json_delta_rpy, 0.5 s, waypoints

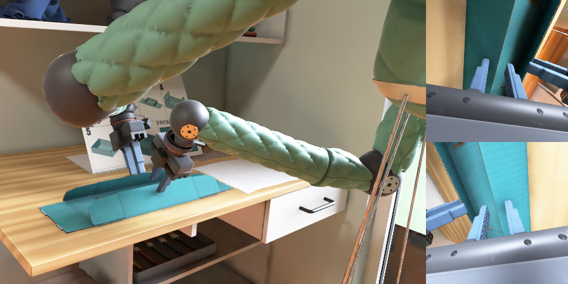R 636 149 858, 51 -6 -86, -85 10 -52, 28. L 731 137 858, -52 6 -85, -85 10 52, 28. Base. Camera -84 812 1221, 62 -74 -25, -75 -65 7

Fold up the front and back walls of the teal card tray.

{"right": {"position": {"x": 9.0, "y": -1.3, "z": -9.8}, "rotation": {"roll": -0.3, "pitch": -4.8, "yaw": 0.1}}, "left": {"position": {"x": -9.6, "y": 0.9, "z": -9.9}, "rotation": {"roll": 0.8, "pitch": 4.6, "yaw": 0.0}, "grip": 0.25}}
